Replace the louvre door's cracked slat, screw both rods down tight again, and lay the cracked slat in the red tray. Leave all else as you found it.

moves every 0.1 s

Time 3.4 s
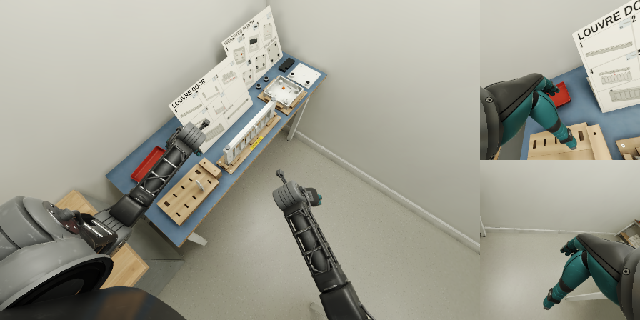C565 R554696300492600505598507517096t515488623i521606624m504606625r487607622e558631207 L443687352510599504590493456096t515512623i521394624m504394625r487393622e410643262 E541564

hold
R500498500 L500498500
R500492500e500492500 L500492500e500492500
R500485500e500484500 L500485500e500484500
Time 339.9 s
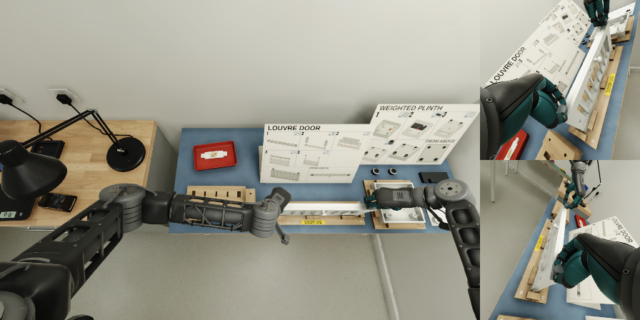C567 R619689284500600500403500525014t515532624i524561625m506560624r490542557e615612204 L532688285500600501434500425012t515468623i524439625m505442624r490458557e425628273 E516567

R499500499501527500500t504518494i498490497m500494497r500501499 L501500501499527500500t499485495i498508497m501503499r500498499
R499500499501527500500t504521492i498489496m500492496 L501500501499526500500t500484495
R499500500500527501500t504523491i498487495 L501500501500526499500t500483494i498509497m500504498
R499500500500527501500m500491496e507491475 L501500500500527499500t501480493i498510497m500505498
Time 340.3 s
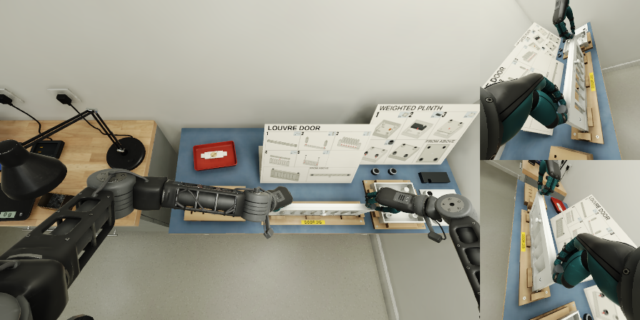C567 R619689284500600500421500561013t515533624i524561625m506560624r490543556e617611192 L532688285500600501410500457013t515468624i524439624m506442624r490456556e421621280 E516567

R499499500501527500500t504524490 L501500500499527500500t501479492i498511496m500506498
R499499500501527500500i497487495 L502500500499527500500t501478492i497512496
R499500500500527500500 L501500500499527500500e512470523
R499500500500527500500 L501500500499527500500t501479492i497511496
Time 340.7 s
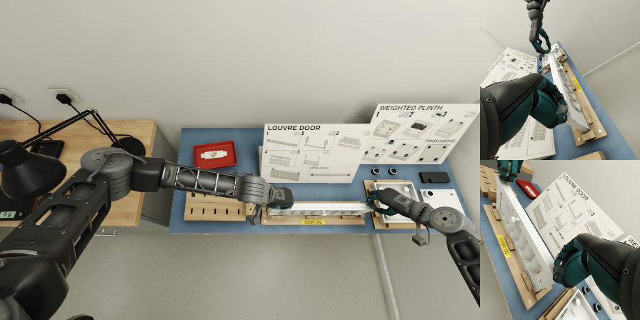C567 R619689283500600499451501587013t515533623i524561625m506560624r490543556e620606183 L533688285500600500400500496012t515468624i524439625m506442624r490456555e423610289 E516567

R499500500501526500500 L501500501500527500500t501480493
R499500500501526500500t504523491 L501500501500527500500t501481493i498511496m500505498
R499500500500527501500 L501500501500526500500t500482493
R498500500500527501500 L501500500500526500500t500483494i498510496m501504499
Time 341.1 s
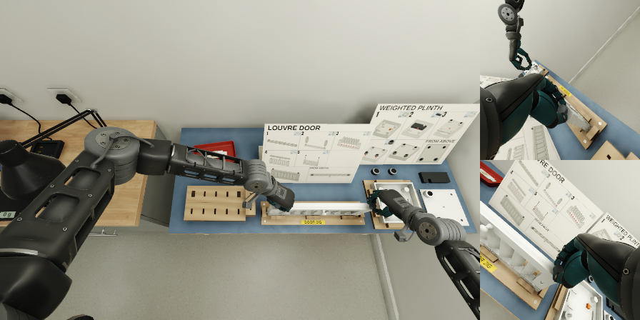C567 R619689283500600499489501599013t515533623i523562625m506560624r490543556e621603179 L533688285500600501406500535012t515468624i524439625m505442624r490456555e430601295 E516567

R498500500500527500500 L501500499499527500500
R499500500500527500500 L501500499499528500500
R499500501500527500500t504522492m500492497 L501500499500528500500
R500500500500527500500 L501500499500527500500
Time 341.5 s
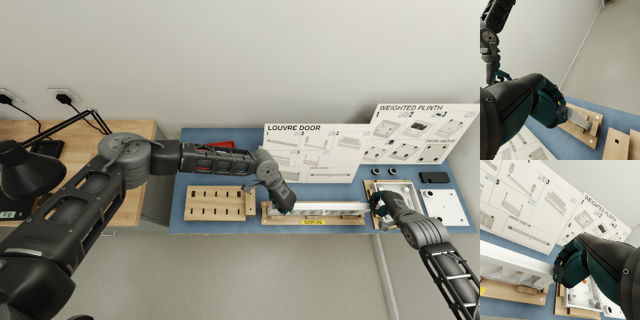C567 R618689284500600500528500596013t515533623i523562625m506560624r490543556e616611175 L533688285501600500428500569012t515468624i524439625m506442624r490456555e436604293 E516567

R500500500500527500500 L501500499500527501500m500504499
R500500500500528500500 L501500499500527501500e528499496
R500500500500528500500 L501500499500527501500
R500500501500527500500t503521492m500493497 L500500500500527500500
